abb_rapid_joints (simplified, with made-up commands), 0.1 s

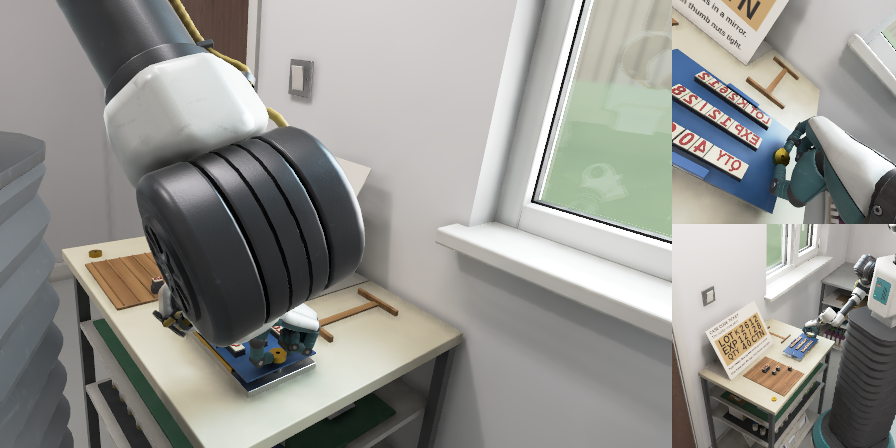R joints -51 29 113 -23 -58 99, 137 -426 31, 0 0 -100, 46 -89 0, 11, tips 19 28 107, 18 63 108, 6 45 63, -11 43 56, -22 42 51. Torso joints 461. Base. Camera -436 -324 458, 91 -26 -33, -24 -97 11
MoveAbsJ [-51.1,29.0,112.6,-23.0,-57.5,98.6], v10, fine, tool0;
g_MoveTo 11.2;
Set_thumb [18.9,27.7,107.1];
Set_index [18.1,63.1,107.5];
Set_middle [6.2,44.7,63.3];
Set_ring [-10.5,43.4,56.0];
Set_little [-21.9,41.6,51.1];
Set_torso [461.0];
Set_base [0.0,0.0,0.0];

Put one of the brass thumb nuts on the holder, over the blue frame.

MoveAbsJ [-50.8,28.7,112.3,-23.1,-57.5,98.4], v20, fine, tool0;
g_MoveTo 0.0;
Set_thumb [17.6,31.2,104.6];
Set_index [18.1,60.1,106.5];
Set_middle [6.2,44.7,64.3];
Set_ring [-10.5,42.4,57.0];
Set_little [-21.9,41.5,52.1];
Set_base [-0.1,-0.3,0.0];
